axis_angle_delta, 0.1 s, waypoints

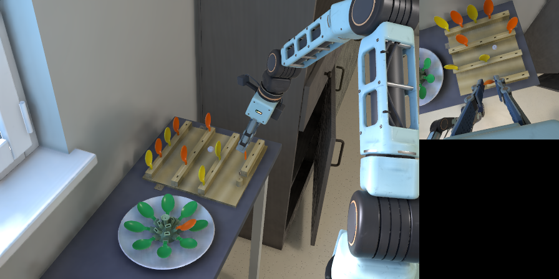R 409 -427 115, 31 -1 -95, -2 -100 0, 29. Base. Camera 81 586 968, 31 -72 -62, -92 -39 0

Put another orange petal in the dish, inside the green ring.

position: 2.2 3.1 4.5; rotation: 0.38 0.47 -0.80 5.8; gripper: 2.8
base: 0.0 0.0 0.0
